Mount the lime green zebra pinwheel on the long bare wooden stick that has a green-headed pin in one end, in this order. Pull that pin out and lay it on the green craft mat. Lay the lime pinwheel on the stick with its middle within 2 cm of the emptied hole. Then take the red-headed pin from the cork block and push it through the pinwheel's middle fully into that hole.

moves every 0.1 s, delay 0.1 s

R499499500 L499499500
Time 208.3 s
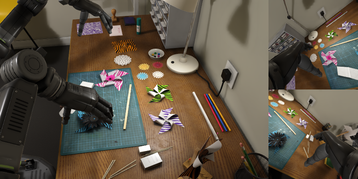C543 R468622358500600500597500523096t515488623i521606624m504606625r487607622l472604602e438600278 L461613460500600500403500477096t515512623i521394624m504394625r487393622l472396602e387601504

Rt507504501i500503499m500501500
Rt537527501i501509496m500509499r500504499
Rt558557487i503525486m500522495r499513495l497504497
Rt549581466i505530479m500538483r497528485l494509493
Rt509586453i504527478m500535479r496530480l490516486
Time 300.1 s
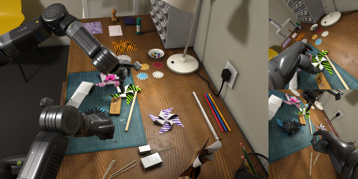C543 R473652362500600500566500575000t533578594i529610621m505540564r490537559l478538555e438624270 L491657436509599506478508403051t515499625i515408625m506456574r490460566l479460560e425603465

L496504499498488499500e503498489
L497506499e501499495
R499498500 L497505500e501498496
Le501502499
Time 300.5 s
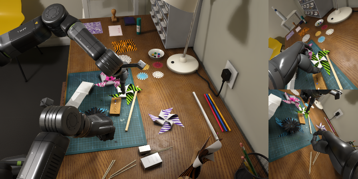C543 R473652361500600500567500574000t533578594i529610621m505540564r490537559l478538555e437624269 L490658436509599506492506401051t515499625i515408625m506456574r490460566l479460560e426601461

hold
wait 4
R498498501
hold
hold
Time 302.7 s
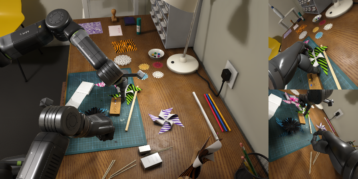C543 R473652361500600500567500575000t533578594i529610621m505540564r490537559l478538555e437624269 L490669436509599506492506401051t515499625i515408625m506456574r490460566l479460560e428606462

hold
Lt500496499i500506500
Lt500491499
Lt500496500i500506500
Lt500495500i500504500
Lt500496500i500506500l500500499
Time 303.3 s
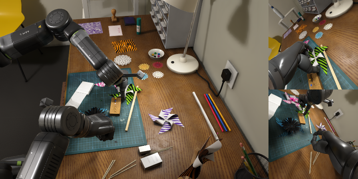C543 R473652361500600500567500574000t533578594i529610621m505540564r490537559l478538555e437624269 L490669436509599506492506401042t515492624i515414625m506456574r490460566l479460560e428607462

Lt501492500i501508500m500500497r500500497l500500497
Lt501492500i501508500
Lt500495500i500505500m500500497r500500497
Lt500497500i500504500m500500497r500500497l500499498
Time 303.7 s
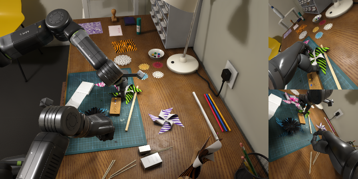C543 R473652361500600500567500574000t533578594i529610621m505540564r490537559l478538555e437624269 L489669436509599506492506401035t515487624i515420625m506456572r490460563l479460557e428607462

Lt500498500i500503500m500500497r500499498
Lt500499500i500502500m500500499
Lt500499500m500500501r499499501l501501501
Lt500499500i500501500m500500502
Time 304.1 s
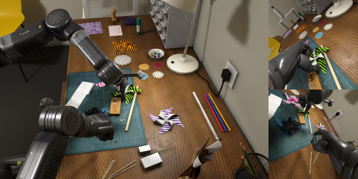C543 R473652361500600500567500574000t533578594i529610621m505540564r490537559l478538555e437624269 L490669436509599506492507401035t515487624i515420625m506456569r491459561l478459555e428607462

Lm500500502r500500502l500501502
Lt500499500m500500502
Lt501500500i500501500r500500502
L500497501m500500501l501500501
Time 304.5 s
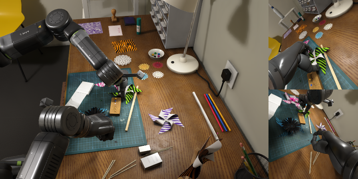C543 R473652361500600500567500574000t533578594i529610621m505540564r490537559l478538555e437624269 L489669436509599506492507401035t515488624i515419625m506456571r490459563l478461557e428607462

L500495501m500500501
L501493500t499499500
L501493500t499501500i500498500e500495495
L501491500
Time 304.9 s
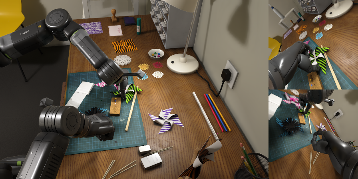C543 R473652361500600500567500575000t533578594i529610621m505540564r490537559l478538555e437624269 L490668436509599506492506401035t515488624i515420625m506456572r490459564l479461558e428606462

L501488501t500501500r500501501
R499499501 L500487501
L500487502m500500501
L500489501
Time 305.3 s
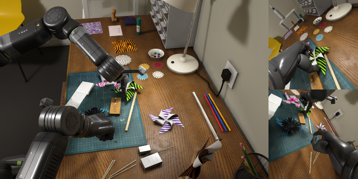C543 R473652361500600500567500574000t533578594i529610621m505540564r490537559l478538555e437624269 L491664436509599506492506401037t515489624i515418625m506456573r490460565l479461558e427604461

L500491501
hold
hold
L499499501
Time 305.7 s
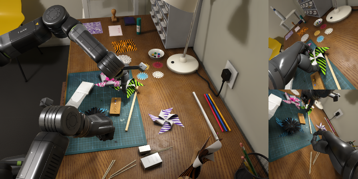C543 R473652361500600500567500574000t533578594i529610621m505540564r490537559l478538555e437624269 L491661436509599506492506401037t515489624i515418625m506456573r490460565l479461558e427602461

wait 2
L499497503500501499500
L500495505500502498500
L501492509500503496500
L502490513500505495500
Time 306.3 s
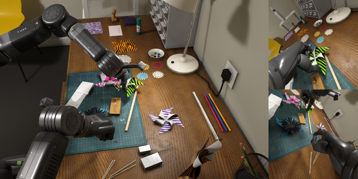C543 R473652361500600500567500575000t533578594i529610621m505540564r490537559l478538555e437624269 L491660437511599506490507401037t515489624i515418625m506456573r490460565l479461558e426602462

L502491516500508496500
L501494518500512498500
L501497522500515499500
L501498525500517499500e484498530
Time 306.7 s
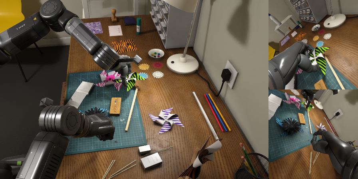C543 R473652361500600500567500575000t533578594i529610621m505540564r490537559l478538555e437624269 L492657443516599504478508403037t515489624i515418625m506456573r490460565l479461558e423600469

L501498528500518500500e481498531
L500498529500519500500
L499498529500519500500
L497499528500519500500
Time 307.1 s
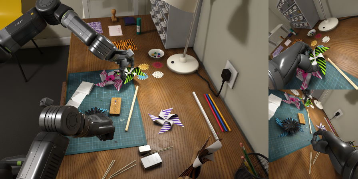C543 R473652361500600500567500574000t533578594i529610621m505540564r490537559l478538555e437624269 L493657454516599500454508411037t515489624i515418625m506456573r490460565l479461558e415599481

L495499529500519500500
L493499529500518499500
L491499529499518499500e470508530
L489499529499519499500e468509529
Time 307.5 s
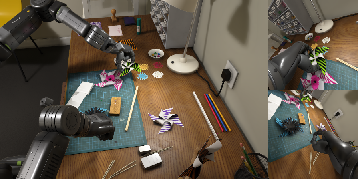C543 R473652361500600500567500575000t533578594i529610621m505540564r490537559l478538555e437624269 L491657465516599496433508426037t515489624i515418625m506456573r490460565l479461558e404602494

L487499529500519500500e467510527
L484500528500519500500e467513525
L482501528500519500500e464514524
L480501526500519500500
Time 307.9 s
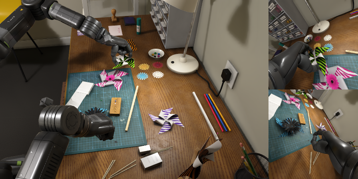C543 R473652361500600500567500574000t533578594i529610621m505540564r490537559l478538555e437624269 L485657476515599492416508446037t515489624i515418625m506456573r490460565l479461558e390606505

L478501525500518500500
L476500522500519500500
L472501520500519500500
L469502517500519500500
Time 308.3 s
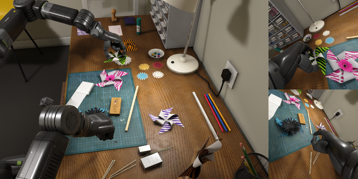C543 R473652361500600500567500575000t533578594i529610621m505540564r490537559l478538555e437624269 L476658485512599488405508469037t515489624i515418625m506456573r490460565l479461558e375612513

L466503514500518500500
L464503511500518500500
L462503509500517500500
L462503507500517500500
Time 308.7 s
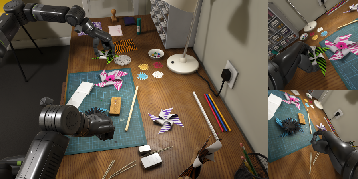C543 R473652361500600500567500574000t533578594i529610621m505540564r490537559l478538555e437624269 L463659490509599486401508493037t515489624i515418625m506456573r490460565l479461558e360619517

L463504507500517501500
L465504506500516501500
L469504505500515500500
L473504504500514500500
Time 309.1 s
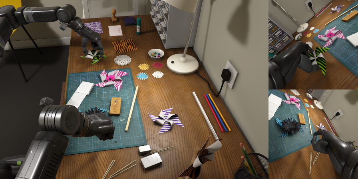C543 R473652361500600500567500574000t533578594i529610621m505540564r490537559l478538555e437624269 L449661493506599484401508514037t515489624i515418625m506456573r490460565l479461558e347626517

L480505503501510501500
L485507502502506502500
L489510500502503503500
L491511499502502503500
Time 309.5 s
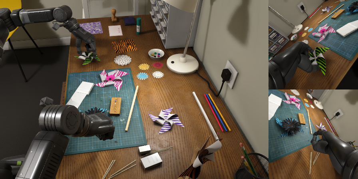C543 R473652361500600499567501574000t533578594i529610621m505540564r490537559l478538555e437624269 L441664494503599485404507527037t515489624i515418625m506456573r490460565l479461558e341629516

L494509499502502502500
L497506499502501501500
L498503499
hold
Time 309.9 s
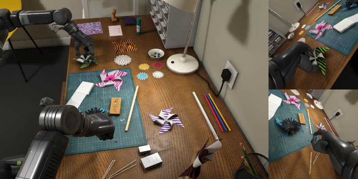C543 R473652361500600499567501574000t533578594i529610621m505540564r490537559l478538555e437624269 L439668494500599487404503529037t515489624i515418625m506456573r490460565l479461558e340629516

hold
hold
hold
hold
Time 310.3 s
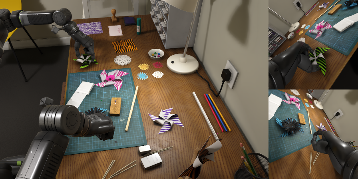C543 R473652361500600499567501575000t533578594i529610621m505540564r490537559l478538555e437624269 L439668494500599487404503529037t515489624i515418625m506456573r490460565l479461558e340630516

L500498499
hold
hold
hold
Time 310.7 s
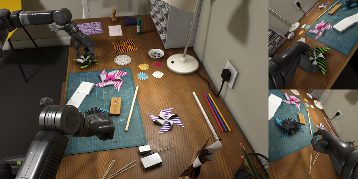C543 R473652361500600499567501575000t533578594i529610621m505540564r490537559l478538555e437624269 L439668494500599487404503529037t515489624i515418625m506456573r490460565l479461558e340629516

R502499504 L500499499500500502500
R505500511 L501499499499500505500
R511502524501499500500 L501499499498500507500
R516502534501498500500 L501499500498501508500
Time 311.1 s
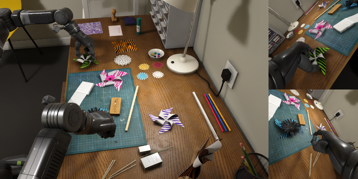C543 R474652364500600500567501575000t533578594i529610621m505540564r490537559l478538555e439624271 L439668493496599486404500528037t515489624i515418625m506456573r490460565l479461558e341629516

R519502542500498500500e529495537 L501499500498501508500
R521502544500498499500 L500499500498500507500
R521503546500498499500 L500498499498500507500t500498500i500503500
R521503545500498499500 L500498499498500507500e513491501
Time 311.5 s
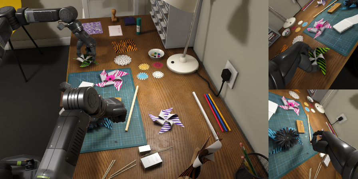C543 R482653381500600500564500576000t533578594i529610621m505540564r490537559l478538555e449623285 L439668494485597483405491529037t515489624i515417625m506456573r490460565l479461558e346627517

R521503546500498499500 L501497499498500508500
R522502545501498499500 L500497500498500508500
R522503545501498500500 L500498500497500507500
R522504544501498500500 L501498500497500507500
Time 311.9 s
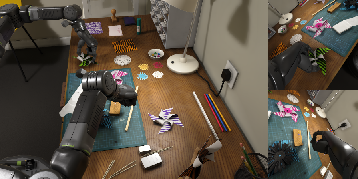C543 R490655400500600500562501578000t533578594i529610621m505540564r490537559l478538555e457622303 L439668494475595480406482530037t515489625i515418625m506456573r490460565l479461558e351624517

R518506538501498499500 L501497499497500507500
R514509531501498499500 L501496499497500507500
R509514518 L500496499496500507500
R504518509 L500496499496500507500
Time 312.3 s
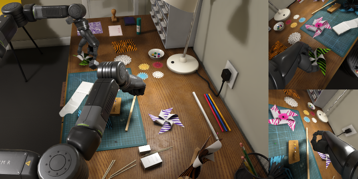C543 R496658415499600500560501580000t533578594i529610621m505540564r490537559l478538555e460623319 L440667494467591475408475531037t515489625i515418625m506456573r490460565l479461558e356622517

R501518502 L500496499497500507500e514493499
R500515499 L500496499497500506500t500501500i500498500e512492499
R499508498 Lt500502500i500497500m500500501r500500501l500500501
Li500497500
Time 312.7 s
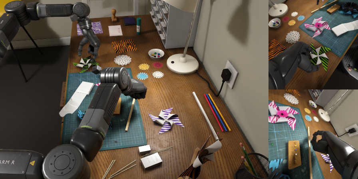C543 R497665416500600500560500580000t533578594i529610621m505540564r490537559l478538555e461627321 L440666494459586471411469532035t515488625i515419625m506456573r490460565l479461558e360620517

hold
hold
hold
R500499499 L500499499
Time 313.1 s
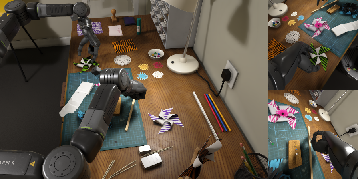C543 R497665416500600500560500580000t533578594i529610621m505540564r490537559l478538555e461627321 L439666494459586470411469532037t515489625i515417625m506456574r490460566l479461559e360620517

hold
hold
hold
hold
